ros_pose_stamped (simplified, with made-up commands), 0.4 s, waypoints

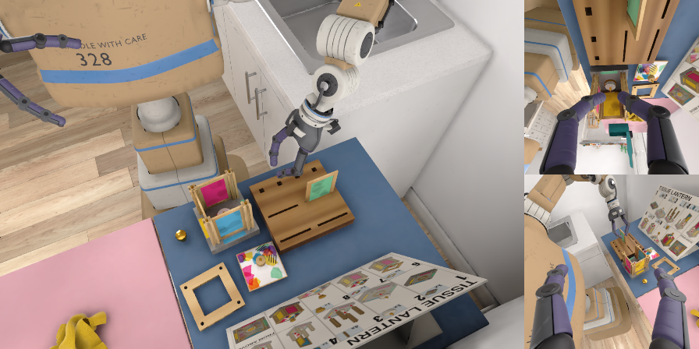R 273 -68 428, 8 82 -56, 94 -25 -23, 126, tips 0 -74 146, 0 74 147. L 374 276 180, 9 -47 -88, 98 20 0, 17, tips 0 17 146, 0 -16 146. Base. Camera 800 174 872, -51 8 -85, 22 98 -4
right_pose: {position: {x: 0.2730, y: -0.0677, z: 0.4284}, orientation: {x: -0.732, y: -0.496, z: -0.296, w: 0.361}}
right_gripper: {position: 0.1261}
right_thumb: {thumb_x: 0.0000, thumb_y: -0.0744, thumb_z: 0.1461}
right_index: {index_x: 0.0000, index_y: 0.0736, index_z: 0.1467}
left_pose: {position: {x: 0.3738, y: 0.2759, z: 0.1798}, orientation: {x: 0.613, y: 0.750, z: -0.158, w: 0.191}}
left_gripper: {position: 0.0166}
left_thumb: {thumb_x: 0.0000, thumb_y: 0.0169, thumb_z: 0.1457}
left_index: {index_x: 0.0000, index_y: -0.0163, index_z: 0.1464}
base: {forward: 0.0000, left: 0.0000, turn_left: 0.000}

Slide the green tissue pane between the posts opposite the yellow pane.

right_pose: {position: {x: 0.2731, y: -0.0672, z: 0.4286}, orientation: {x: -0.732, y: -0.496, z: -0.296, w: 0.361}}
left_pose: {position: {x: 0.3885, y: 0.3740, z: 0.1565}, orientation: {x: 0.625, y: 0.760, z: -0.111, w: 0.138}}
left_thumb: {thumb_x: 0.0000, thumb_y: 0.0170, thumb_z: 0.1457}
left_index: {index_x: 0.0000, index_y: -0.0162, index_z: 0.1463}
base: {forward: 0.0002, left: 0.0002, turn_left: 0.000}
